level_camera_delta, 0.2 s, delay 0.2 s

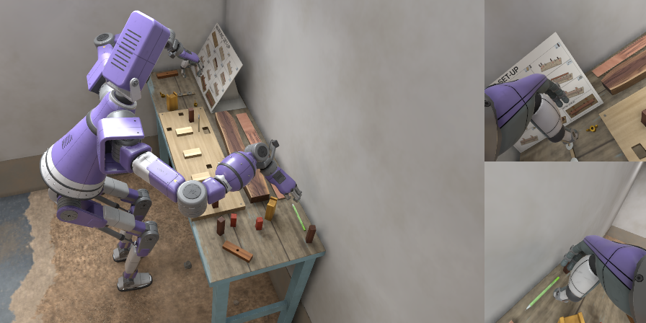R 267 1164 985, 35 92 20, 63 -8 -77, 45, tips 15 17 125, 24 76 125, 6 77 125, -10 40 66. L -161 1136 1671, 1 100 0, -94 1 -33, 54, tips 15 -12 124, 24 -81 125, 6 -81 125, -10 -40 66. Base. Camera 2107, 5 72 70, 100 -7 0

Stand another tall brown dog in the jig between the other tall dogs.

R548502441506536498499t500500500i500500500r500500500 L500500500i500500500r500500500 B500500500
